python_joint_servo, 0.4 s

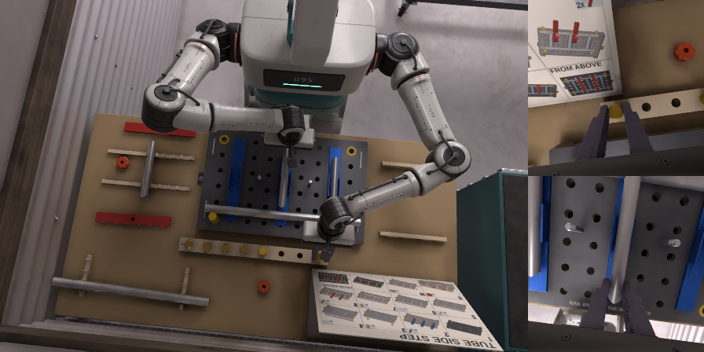R joints 122 15 -106 125 -67 67 101, 277 -23 908, 0 0 -100, -1 -100 0, 22. L joints 93 26 -92 91 75 -80 -114, 571 96 885, 34 0 -94, -1 -100 0, 24. Torso joints 293. Base. Camera 649 -53 2110, -24 -3 -97, -8 100 -1
right.servo_j([2.128, 0.260, -1.858, 2.175, -1.171, 1.177, 1.769])
right.gripper.move(0.022)
left.servo_j([1.627, 0.456, -1.614, 1.588, 1.305, -1.403, -1.996])
left.gripper.move(0.024)
torso.move(0.293)
base.move(0.000, 0.000, 0.000)

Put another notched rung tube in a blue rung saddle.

right.servo_j([2.087, 0.237, -1.913, 2.181, -1.247, 1.129, 1.798])
right.gripper.move(0.000)
left.servo_j([1.627, 0.456, -1.613, 1.589, 1.304, -1.404, -1.996])
left.gripper.move(0.000)
